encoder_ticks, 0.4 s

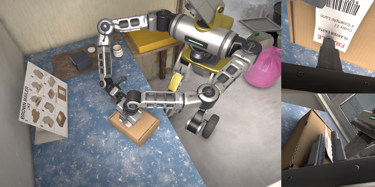R joints 92 50 -137 89 -142 -57 150, 460 -127 86, 16 99 -5, 41 -2 91, 13. L joints 82 -5 -83 52 -97 75 52, 542 -108 74, 11 -27 -96, 8 96 -26, 0. Torso joints 253. Base. Camera 887 305 975, -46 -40 -79, -60 80 -5
3092,2613,495,3058,429,1403,3749,13,2984,1990,1102,2636,939,2896,2639,0,253,0,0,2048

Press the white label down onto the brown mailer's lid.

3099,2625,491,3079,426,1412,3745,13,2979,1988,1098,2631,937,2892,2637,0,253,0,0,2048
